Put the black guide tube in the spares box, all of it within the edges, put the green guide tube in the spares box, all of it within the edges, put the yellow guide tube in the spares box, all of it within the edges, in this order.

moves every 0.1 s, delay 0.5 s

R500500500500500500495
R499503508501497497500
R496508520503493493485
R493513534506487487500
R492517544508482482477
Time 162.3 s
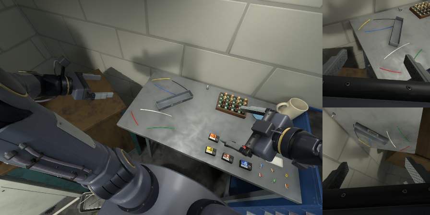C554 R553596305460563566440536429110e575542190 L440604355566554552560503420110e442529274

R491520549509477479500
R490521551511474476486 L500499499
R490521551513471474500
R490521551514469473486
R490522550514467473500
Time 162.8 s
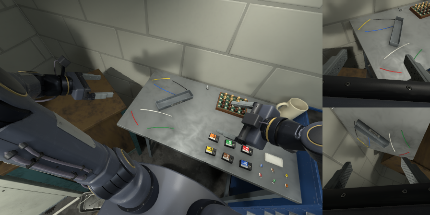C554 R551600315459565565455547424088e578537200 L440604355566554552560503420110e442529274

R490522550514465473488
R491521549514465473500
R491521548515464474490
R490522548515464475500
R490523549515463475496
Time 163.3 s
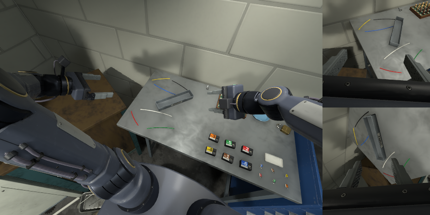C554 R546611341459571558520569430055e578531236 L440604355566554552560503420110e442529274

R490524549514463476500
R491524548514464477500
R491526548514465479500
R490526545513467481500
R490528543511470483500
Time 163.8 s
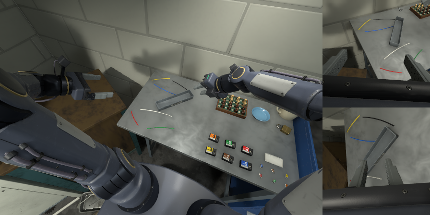C554 R540623367459577549581556482030e577539267 L440604354566554552560503420110e442529273

R490530542510472485500
R491529534508478488500
R493525523506486492500
R495516512504493496500
hold
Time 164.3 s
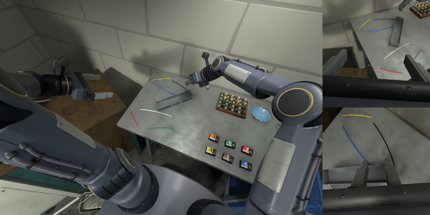C554 R535637392460582542586519547030e574559293 L439604354566554552560503420110e442529273

R501500500
hold
hold
R500499499
hold
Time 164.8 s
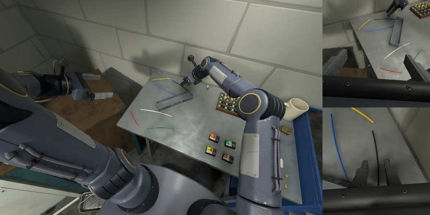C555 R531650405461584538571500571030e567580308 L440604354566554552560503420110e442529273

R500498498
hold
hold
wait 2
R499501500
R499502501
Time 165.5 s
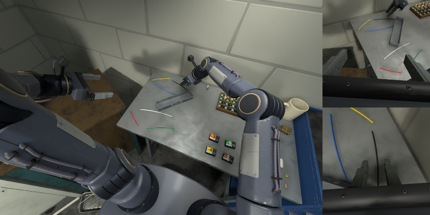C554 R531650405462584539571500570030e567580308 L440604354566554552560503420110e442529273

R498504501
R498504501
R498504501
R498504502
R498504502
R498504501
R499503501
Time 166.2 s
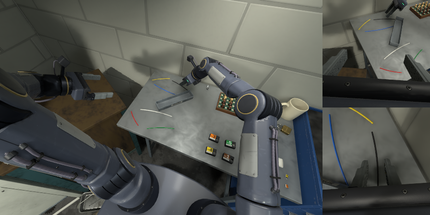C554 R530651406461584539571500570030e567581309 L440604354566554552560503420110e442529273

R499503502
R499504501
R499505499
R500505499
R501505499
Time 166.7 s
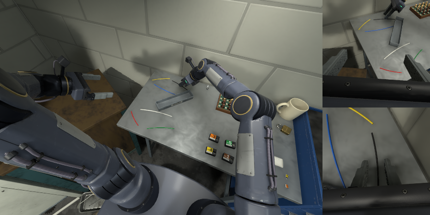C554 R529654407461584539571500570030e565584310 L440604354566554552560503420110e442529273

R501505499
R500505499
R500505498
R500499499
hold
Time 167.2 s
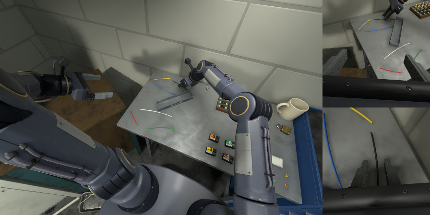C554 R528657408461584539571500570030e564587311 L440604354566554552560503420110e442529273

hold
R501499498
hold
hold
R501499498500499500470
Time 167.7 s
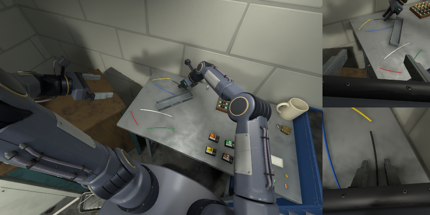C554 R528658408461584539571500570030e564588311 L440605354566554552560503420110e442529273

hold
R500499499500500500500
R500499499
hold
hold
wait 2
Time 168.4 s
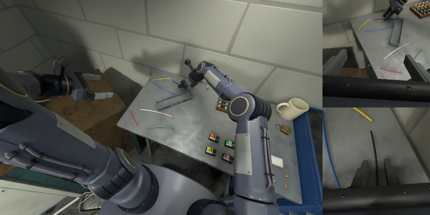C554 R528658408461584538570500571023e565588311 L440604354566554552560503420110e442529273

hold
hold
R501499498
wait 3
R500487499
R500474498500501500500
R499463495500506500500
R497463490500513500500
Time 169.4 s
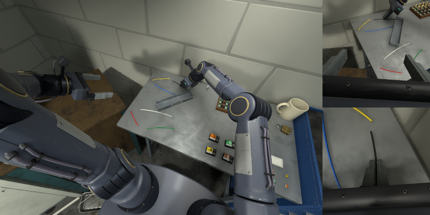C554 R528658408461584539571500571003e565587311 L440604354566554552560503420110e442529273

R494470486500524499500
R493481482499533499500
R494489480499537500500
R495492480499538500500
R496494480499538500500
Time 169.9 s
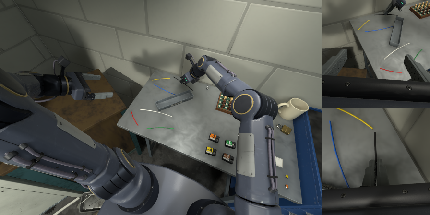C555 R528647407464584541575500566003e564582309 L439604354566554552560503420110e442529273

R496496480500539500500
R496498480500539499500
R495499479500538499500
R495499478499538500500
R494501476499539500500
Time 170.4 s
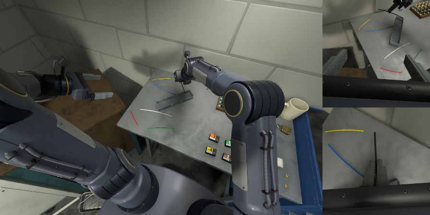C554 R525640398493585553599500513003e547560298 L440604354566554552560503420110e442529273

R493503475499538500500
R492506474500537500500
R492510475500532500500
R493512478500525500500
R496509486500515500500
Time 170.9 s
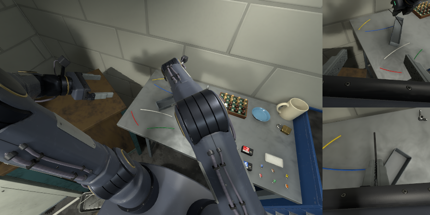C554 R523639388529585545584500446003e518561289 L440604354566554552560503420110e442529273

hold
hold
hold
hold
hold
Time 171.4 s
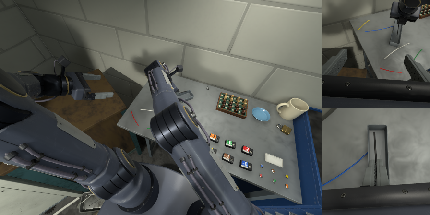C554 R519643376548585523543500410002e506572289 L440604354566554552560503420110e443529273

hold
R501508499500500501500
R501517499
R501523499
R501523499
R501520498
R501515498500500500510
R500508499
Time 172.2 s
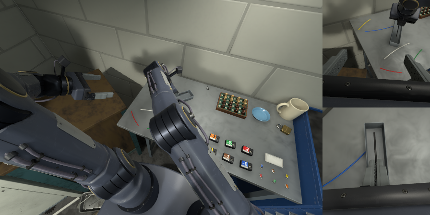C554 R518645376548585522541500409002e505574289 L440604354566554552560503420110e442529273

R500502499
hold
hold
hold
hold
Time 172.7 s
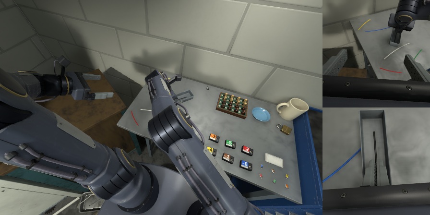C554 R519656376548585521541500409002e504578291 L440604354566554552560503420110e442529273

R501485499
R501470498
R502456496
R504451491500501501519 L502500498500500500493
R508447485500502501500e505471483 L512504494499502502500
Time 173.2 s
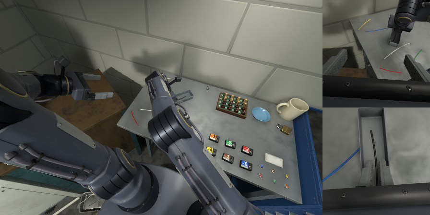C554 R519656376548585521541500409012e504579291 L440604354566554552560503420110e442529273

R511448479499502501538e505469477 L524510490498505503476
R515451472499502502500 L535516486496508505500
R518456467499502502540 L541520484495511507461
R520461462499503501500 L544522482494513509500
R522465459499503501500 L543523482494514510472
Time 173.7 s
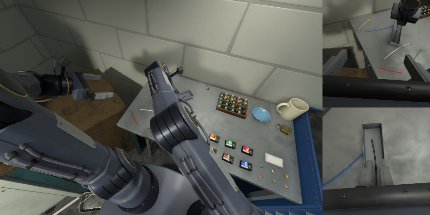C554 R519641375547585521541500409012e506570288 L440605354566554552560503420110e442529273

R523469456499503502500 L541523482494514511500
R524473454499502502500 L540523483495514511482
R524477453499502501500 L539524484496514511500
R524481456499502501500 L537525484496514511495
R520486463499502501500 L538527484497515512500
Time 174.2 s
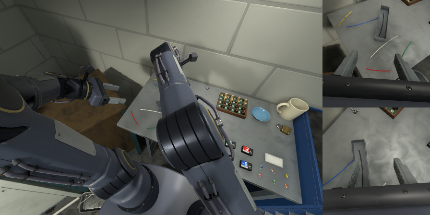C554 R527617361546587519537500407070e510552273 L457613348567564537547502412067e444529269

R516490471 L538529485498514512500
R509495483 L536531487499513511500
R504498493 L531532489499510509500
L523529493499507506500
L516523495500505503500
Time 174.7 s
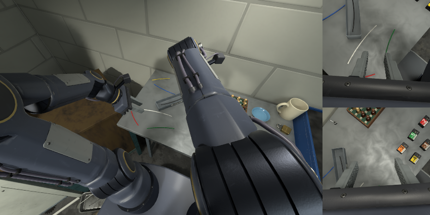C554 R539604338543589516534500406070e520537252 L478627340560579514523500403030e440530272

L508512497
hold
hold
hold
hold
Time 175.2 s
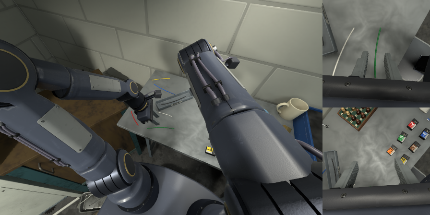C554 R543601331543589515533500406070e524534245 L495643335546589500502499400030e432535292

hold
L501499498
L501498498500500501500
hold
hold
hold
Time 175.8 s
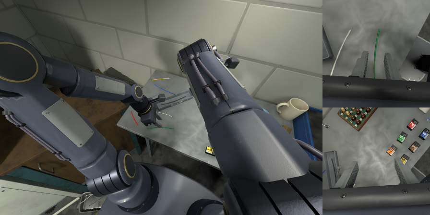C554 R543601331543589515533500406070e524534245 L497646334546589500500500400030e432536297

L503508499
L505517499
L505523499
L503523499
L502519499
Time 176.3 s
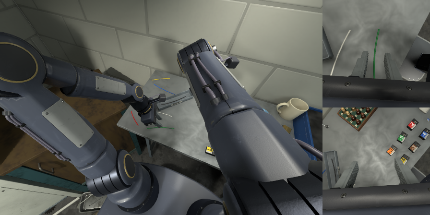C554 R543601331543589515533500406070e524534245 L497646334545589500500500400030e432536297

L501514498
L501507498
hold
L500500499500500500470
hold
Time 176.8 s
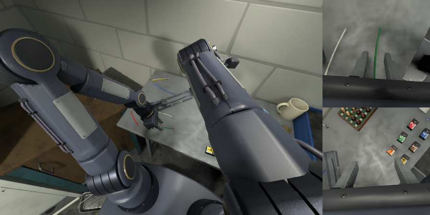C554 R543601331543589515533500406070e524534245 L498656334545589500500500400030e432540307

hold
hold
hold
hold
L501500497
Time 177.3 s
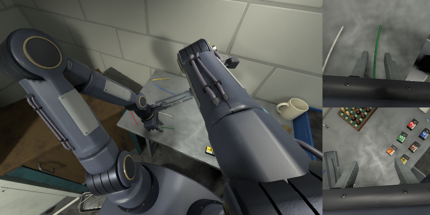C554 R543601331543589515533500406070e524534245 L498658334545589500500500400030e433542311

hold
hold
hold
L502487500
L503474504e496490478
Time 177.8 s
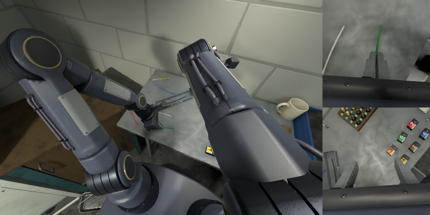C554 R543601331543589515533500406070e524534245 L498658334545589500500500400003e433542311

L509468516501497500500
L515469528500493499500
L520474540500488499500
L522480545500486499500
L524487547501484499500
L524492548501483499500
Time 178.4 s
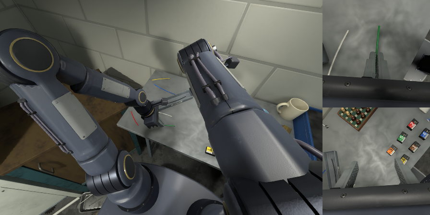C554 R543601331543589515533500406070e524534245 L499652336545589500500500400003e432540307

L523497546501485499500
L521501543501487499500e519511526
L517506535501490500500
L511509523501494500500
L506507511
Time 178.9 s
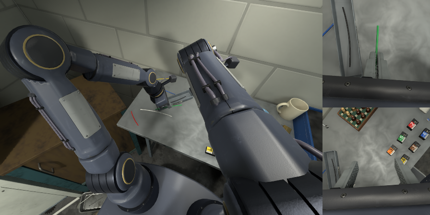C554 R543601331543589515533500406070e524534245 L510641358545589510523499403003e437540310

hold
hold
hold
L501499499
hold
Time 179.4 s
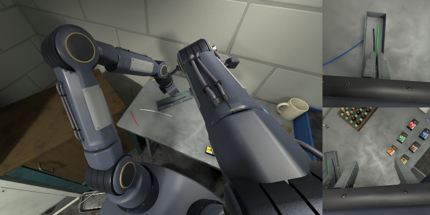C554 R543601331543589515533500406070e523534245 L518644376543588519540500408003e447545321

L500503499500499500500
L499511499
L499518499500499500500
L499521499
L500519499
L500516498
L500509498501500500510
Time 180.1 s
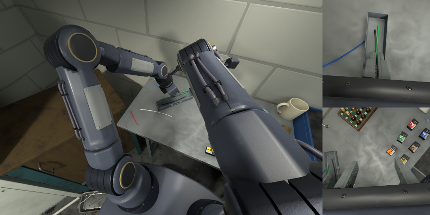C554 R543601331543589515533500406070e524534245 L518644377543588519541500409003e447545323

L500504498
hold
hold
hold
hold
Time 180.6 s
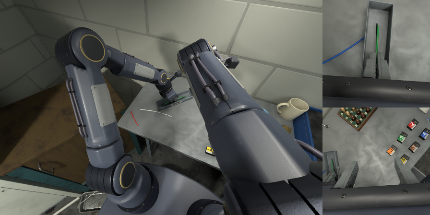C554 R543601331543589515533500406070e524534245 L518654377543588519542500409002e450549327

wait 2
L500487499
L499475502
L495470513500502500500
L489472526500504499506e483505501
L484479536500506499500e481513510
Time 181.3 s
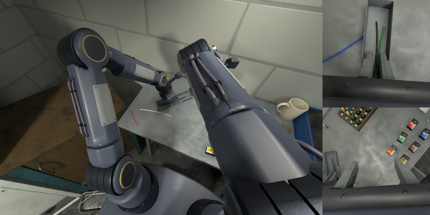C554 R543601331543589515533500406070e524534245 L518655377543588520542500409012e450549328

L481485541500508499512
L481490544500509499500
L480494545501510498518
L481498543501510498500
L480500544501509498500
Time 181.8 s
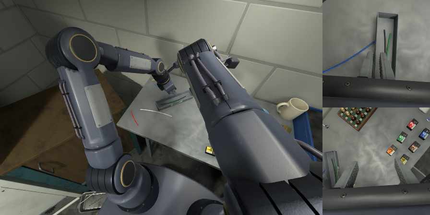C554 R543601331543589515533500406070e523534245 L515643384544588518538500408012e445548325

L482504541501508499500
L483507538501507499500
L487511528501505499500
L491513519500503499500
L496508508500501500500
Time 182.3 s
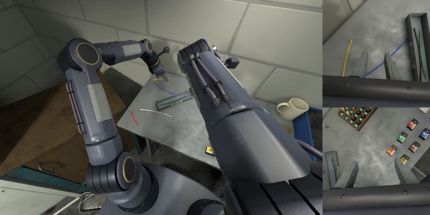C554 R543601331543589515533500406070e524534245 L504640407549586510522499402030e440560336

L499502502
hold
hold
L503508499
L505517500
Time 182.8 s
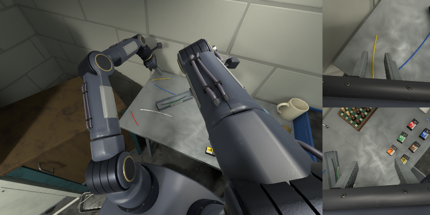C555 R543601330543589515533500406070e524534245 L497646423552585505512499401030e442577346

L505523500
L504521500
L502519499e498512503
L501513498e497510503
L501507498
hold
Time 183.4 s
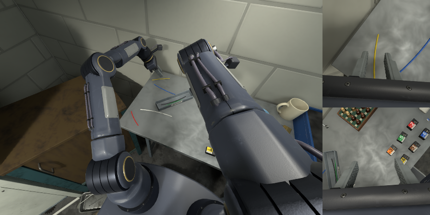C554 R543601330543589515533500406070e524534245 L497649424551586506512499401030e443579348

hold
L501500499500500500470
hold
hold
hold
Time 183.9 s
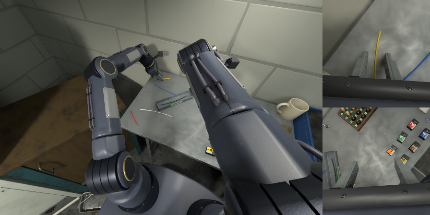C555 R543601330543589515533500406070e524534245 L498658424551586506512500401030e443584350

hold
hold
hold
hold
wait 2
L501489497
